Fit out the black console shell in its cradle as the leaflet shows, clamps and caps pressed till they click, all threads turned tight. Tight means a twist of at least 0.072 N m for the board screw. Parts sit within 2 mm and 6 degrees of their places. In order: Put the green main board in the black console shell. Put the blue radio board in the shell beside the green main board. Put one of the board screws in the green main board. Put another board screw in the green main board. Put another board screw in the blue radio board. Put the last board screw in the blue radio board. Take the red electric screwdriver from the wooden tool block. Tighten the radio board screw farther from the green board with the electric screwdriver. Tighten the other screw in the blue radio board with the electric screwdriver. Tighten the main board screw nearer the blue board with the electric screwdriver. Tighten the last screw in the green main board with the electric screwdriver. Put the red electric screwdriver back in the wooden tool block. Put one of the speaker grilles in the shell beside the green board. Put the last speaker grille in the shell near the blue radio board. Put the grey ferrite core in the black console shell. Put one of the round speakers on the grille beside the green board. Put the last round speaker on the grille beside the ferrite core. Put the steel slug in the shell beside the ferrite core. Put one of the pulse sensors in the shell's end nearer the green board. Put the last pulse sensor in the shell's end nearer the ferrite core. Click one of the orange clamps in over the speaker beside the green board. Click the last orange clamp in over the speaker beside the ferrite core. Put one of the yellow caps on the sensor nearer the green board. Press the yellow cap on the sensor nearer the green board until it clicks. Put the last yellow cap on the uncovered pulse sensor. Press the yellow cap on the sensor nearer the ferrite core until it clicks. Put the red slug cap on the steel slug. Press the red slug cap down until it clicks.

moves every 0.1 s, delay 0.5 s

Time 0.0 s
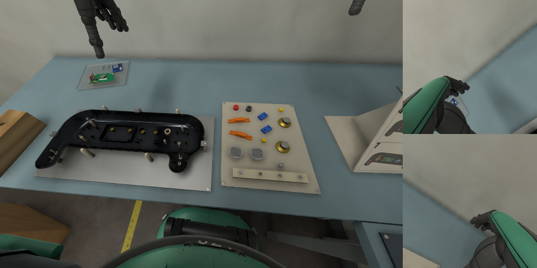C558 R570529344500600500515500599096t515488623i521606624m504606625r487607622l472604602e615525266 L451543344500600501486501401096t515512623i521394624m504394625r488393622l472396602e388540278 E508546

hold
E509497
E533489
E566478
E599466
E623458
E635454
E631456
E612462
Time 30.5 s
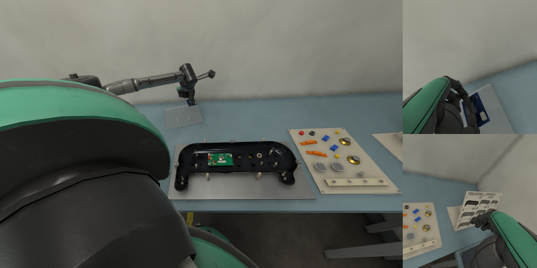C548 R633535286499600500573501568096t515488623i521606624m504606625r487607622l472604602e613528195 L483612411500600501530501405008t518470607i518438609m506455563r490459557l478458551e425549333 E547544

L520500487499519500500
L520500487500518499500
L520500487500518499500
L520500485500519500500
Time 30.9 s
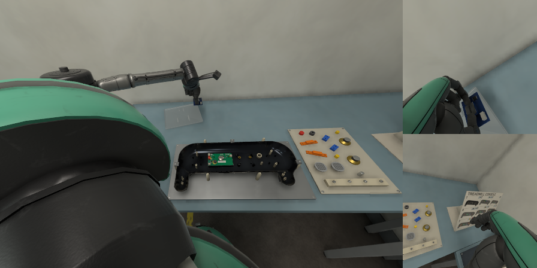C548 R633535286499600500573501568096t515488623i521606624m504606625r487607622l472604602e613528195 L492609406499600501504501400008t518470607i518438608m506455563r490457556l478458551e423546333 E547544

L521499484500519500500
L520499481499518500500
L520500478499518499500
L519500474500518499500
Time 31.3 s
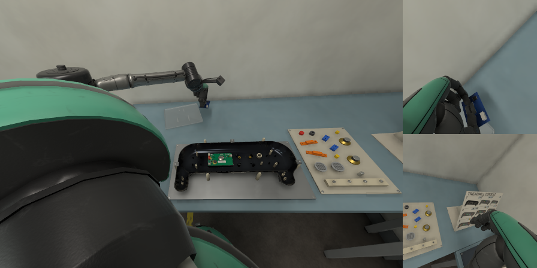C548 R633535286499600500573501568096t515488623i521606624m504606625r487607622l472604602e613528195 L502609399500600500472500404008t518470607i518438608m506455563r490457556l478458551e422545332 E547544

L518500468500519500500
L518499465499519500500
L518499463499518499500
L518500462500518499500
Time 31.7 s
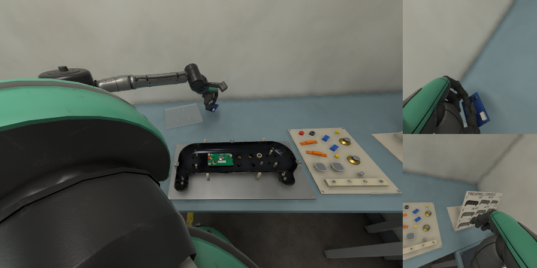C548 R633535286499600500573501568096t515488623i521606624m504606625r487607622l472604602e613528195 L510609392499600500449500414008t518470607i518438608m506455563r490457556l478458551e423546333 E547544

L518500461500519500500
L518500461499519500500
L518499461499518500500e506506503
L519499461499518500500e506510503
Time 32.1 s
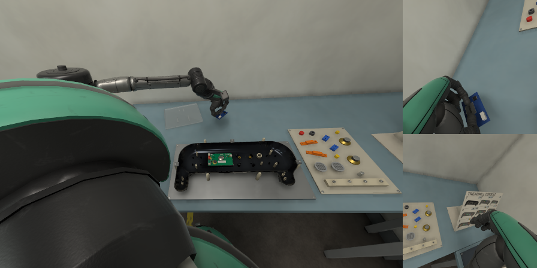C548 R633535286499600500573501568096t515488623i521606624m504606625r487607622l472604602e614528195 L518609379499600500427500432008t518470607i518438608m506455563r490457556l478458551e422545332 E547544

L518499462500519499500
L518501461499519500500
L518501461499518500500
L516510465500516500500
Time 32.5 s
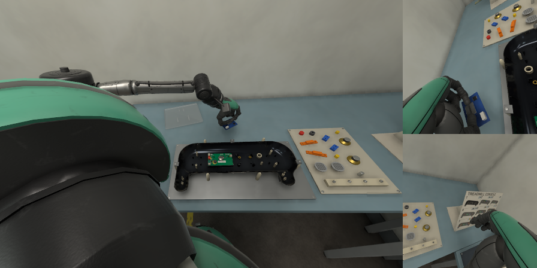C548 R633535286499600500573501568096t515488623i521606624m504606625r487607622l472604602e613528195 L526609362499600500411500455008t518470607i518438608m506455563r490457556l478458551e423546333 E547544

L513525472500514500500
L509534481499509500500
L504531492
L500521498500501499500
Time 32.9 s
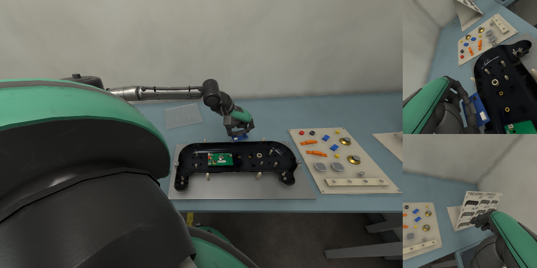C548 R633535286499600500573501568096t515488623i521606624m504606625r487607622l472604602e613528195 L535609343499600500401499485008t518470607i518438608m506455563r490457556l478458551e428554334 E547544

hold
hold
hold
hold
